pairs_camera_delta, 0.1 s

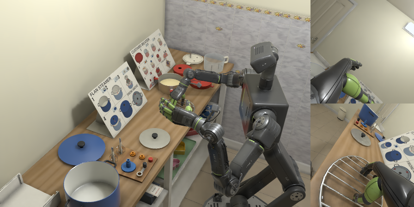R 144 22 2340, -1 81 58, -72 40 -57, 60, tips 15 9 124, 24 85 125, 6 83 125, -10 40 66, -22 39 60. L 85 -8 1564, -28 -56 78, 93 5 37, 96, tips 15 12 123, 21 -106 124, 4 -106 125, -13 -107 122, -28 -104 102. Base. Camera 1400, 1 -81 -58

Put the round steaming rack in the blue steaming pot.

R: position x=+1 y=+2 z=+0 rotation rx=+0.2 ry=+0.3 rz=-0.6 grip=-4 thumb thumb_x=+0 thumb_y=+5 thumb_z=+0 index index_x=+0 index_y=-5 index_z=+0 middle middle_x=+0 middle_y=-3 middle_z=+1 ring ring_x=+0 ring_y=+0 ring_z=-1 little little_x=+0 little_y=+0 little_z=+0 | L: position x=-1 y=+0 z=+0 | base forward=+0 left=+0 turn_left=+0.0
